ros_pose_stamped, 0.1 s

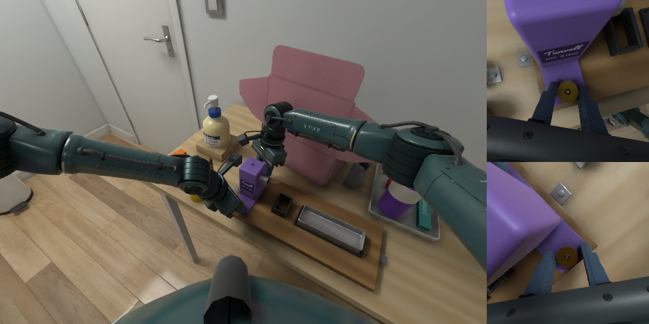R 558 -83 41, -9 17 -98, 91 42 -1, 36. L 444 -7 43, 24 -42 -88, -86 -50 0, 30. Base. Head -3 44. Camera 111 -4 534, 71 -4 -70, -5 -100 0
right_pose: {position: {x: 0.5579, y: -0.0833, z: 0.0409}, orientation: {x: -0.538, y: -0.838, z: -0.047, w: 0.083}}
right_gripper: {position: 0.0364}
left_pose: {position: {x: 0.4443, y: -0.0065, z: 0.0426}, orientation: {x: 0.840, y: -0.482, z: 0.215, w: 0.125}}
left_gripper: {position: 0.0298}
base: {forward: 0.0000, left: 0.0000, turn_left: 0.000}
head: {pan: -0.049, tilt: 0.773}

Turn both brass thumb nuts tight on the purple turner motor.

right_pose: {position: {x: 0.5582, y: -0.0843, z: 0.0409}, orientation: {x: -0.433, y: -0.896, z: -0.037, w: 0.088}}
right_gripper: {position: 0.0420}
left_pose: {position: {x: 0.4423, y: -0.0082, z: 0.0421}, orientation: {x: 0.890, y: -0.379, z: 0.231, w: 0.099}}
left_gripper: {position: 0.0405}
base: {forward: 0.0000, left: -0.0001, turn_left: 0.000}
